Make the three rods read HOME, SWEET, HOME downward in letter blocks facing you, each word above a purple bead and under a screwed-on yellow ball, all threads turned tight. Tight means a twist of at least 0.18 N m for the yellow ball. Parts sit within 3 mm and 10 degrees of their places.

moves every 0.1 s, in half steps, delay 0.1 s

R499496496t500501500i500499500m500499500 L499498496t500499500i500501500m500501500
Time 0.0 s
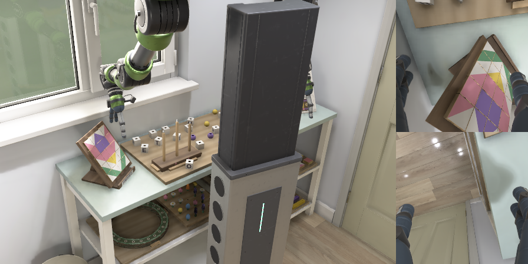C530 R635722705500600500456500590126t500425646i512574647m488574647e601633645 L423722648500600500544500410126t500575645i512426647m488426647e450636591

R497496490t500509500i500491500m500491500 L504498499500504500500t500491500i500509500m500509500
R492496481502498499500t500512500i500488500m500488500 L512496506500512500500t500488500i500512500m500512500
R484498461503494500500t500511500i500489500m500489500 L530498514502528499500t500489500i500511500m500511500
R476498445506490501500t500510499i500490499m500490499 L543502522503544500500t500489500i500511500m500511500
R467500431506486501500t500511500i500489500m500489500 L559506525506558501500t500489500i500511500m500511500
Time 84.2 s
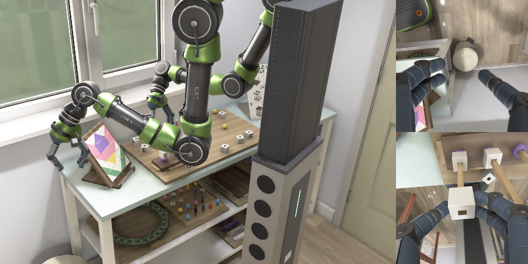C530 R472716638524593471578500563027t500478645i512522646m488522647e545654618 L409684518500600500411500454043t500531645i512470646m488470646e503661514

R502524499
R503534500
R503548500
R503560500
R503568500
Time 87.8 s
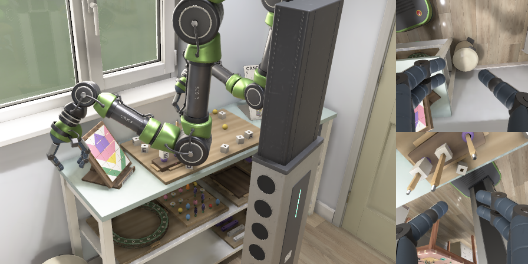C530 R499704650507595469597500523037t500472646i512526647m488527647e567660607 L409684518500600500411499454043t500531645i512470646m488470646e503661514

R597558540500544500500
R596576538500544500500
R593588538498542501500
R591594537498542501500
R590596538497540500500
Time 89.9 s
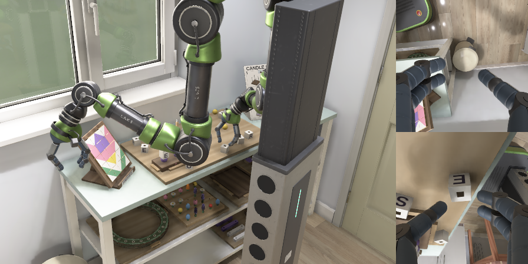C530 R542750669482593467588500452041t500471646i512529647m488529647e574661601 L409684518500600500411499454043t500531645i512470646m488470646e503661514

R502528499
R502526499
R502518499
R500512500
R502506499
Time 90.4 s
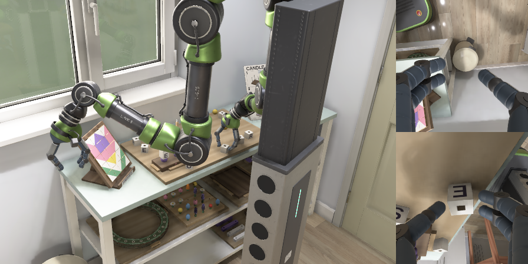C530 R542756669482593467588500452044t500469646i512530647m488530647e574661605 L409684518500600500411499454043t500531645i512470646m488470646e503661514

hold
hold
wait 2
Rt500504500i500495500m500495500
R500500500t500505500m500494500
R500502500t500505500i500495500
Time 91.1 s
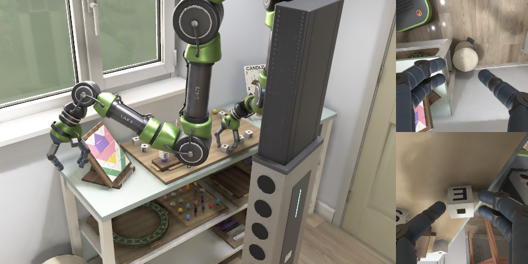C530 R542757669482593467588500452040t500471646i512528647m488528647e574661605 L409684518500600500411499454043t500531645i512470646m488470646e503661514

Rt500505500i500495500m500494500
Rt500501500i500499500m500498500
R502498499t500509498i500493498m500492498
R502494499t500517494i500487496m500486495
R502490499t500519493i500485495m500485495
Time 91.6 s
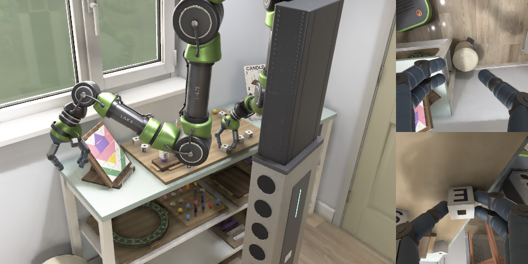C530 R542757670482593467588500452028t500477645i512522646m488522647e574661606 L409684518500600500411499454043t500531645i512470646m488470646e503661514

R500480497501496502500t500516494
R497468497503492503500t500514495i500487496
R488446494508476509500m500487496
R478428492514458514500i500488497
R466420489523434522500t500513496
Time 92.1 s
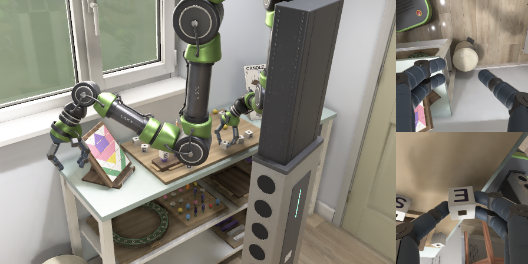C530 R541751669482593468591504460026t500478644i512522646m488521646e574661603 L409684518500600500411499454043t500531645i512470646m488470646e503661514

R457420486529418526500
R452424485534410529500
R452426485535408528500i500489497m500488497
R453430484541410528500t500512496m500489497
R456432484547414529500i500490497
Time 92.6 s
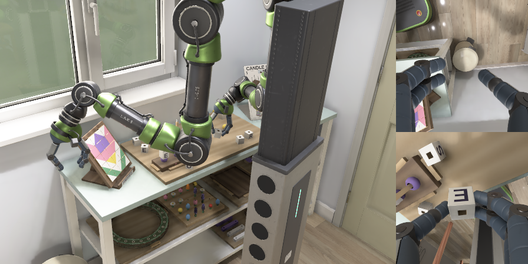C530 R532734667481596480594524523026t500478645i512522646m488521647e574661600 L409684518500600500411499454043t500531645i512470646m488470646e503661514

R458436483555418530500t500511497m500490497
R461438483561422530500t500510497i500491497
R461440483567424528500
R461440483569426524500
R459440484568424517500t500510497m500491497
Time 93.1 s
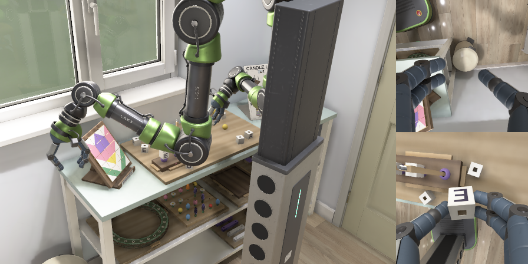C530 R522720664465594506557516580026t500478645i512522646m488521647e576661594 L409684518500600500411499454043t500531645i512470646m488470646e503661514

R457438486567422510500
R459442487564418500500
R461448487563418492500
R467462488561418484500
R472474491560418479500
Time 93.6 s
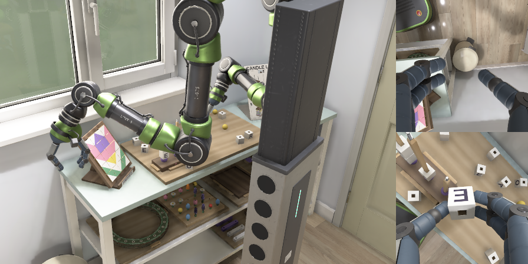C530 R513708661452584525501472596026t500478645i512521646m488521647e580660588 L409684518500600500411499454043t500531645i512470646m488470646e503661514

R478486492559420475500
R482494494560420472500
R484498493560420469500
R485498494559420465500
R485498494555420460500
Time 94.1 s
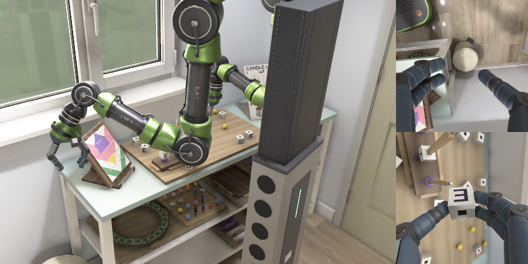C530 R508706660451580533443441557026t500478645i512521646m488521647e584660589 L409684518500600500411499454043t500531645i512470646m488470646e503661514

R485498494550422457500
R485498494546420452500
R483498495542420450500
R483498495537418447500
R483498495531420446500
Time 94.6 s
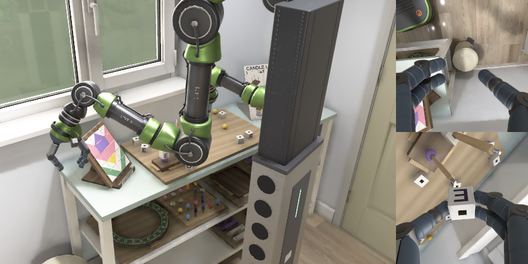C530 R504706659458584534410458491026t500478645i512521646m488521647e585660593 L409684518500600500411499454043t500531645i512470646m488470646e503661514

R485504497524422444500
R487512497518430449500
R490518498511446460500
R495518497504466473500
R499512498501484486500
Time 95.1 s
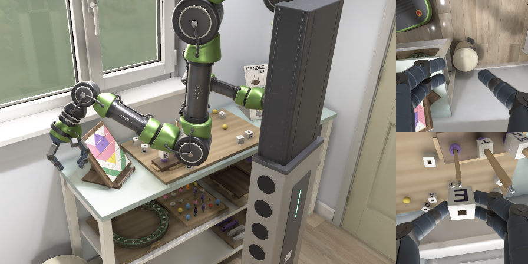C530 R501708658473592529419496441026t500478645i512521646m488521647e581661597 L409684518500600500411499454043t500531645i512470646m488470646e503661514

R500506500
hold
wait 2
R502504499500498500500
R502508499502496499500
R502516499
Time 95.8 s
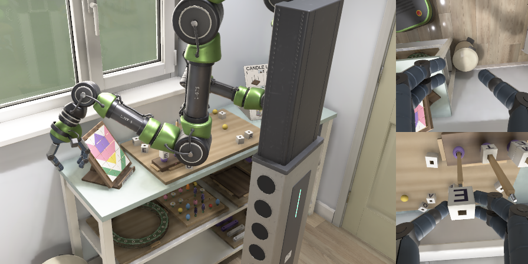C530 R501709658476593529422499438026t500478645i512521646m488521647e580661597 L409684518500600500411499454043t500531645i512470646m488470646e503661514

R503520500
R503522500500498500500
R503522500
R502520499
R502518499
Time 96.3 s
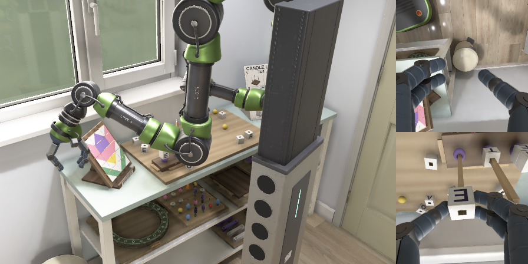C530 R501714658476593529423500436026t500478645i512521646m488521647e580661597 L409684518500600500411499454043t500531645i512470646m488470646e503661514

R500516500
R502516499
R502524499
R502534499
R503548500
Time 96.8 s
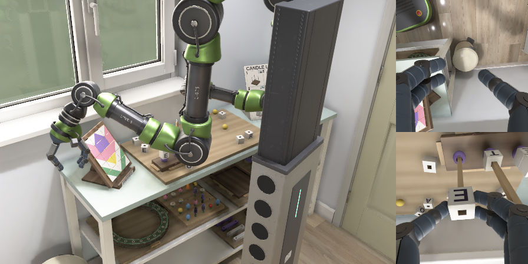C530 R500718658476593529423500436026t500478645i512521646m488521646e580661597 L409684518500600500411499454043t500531645i512470646m488470646e503661514

R504560499
R503578497
R502588499
R502588499
R502576499
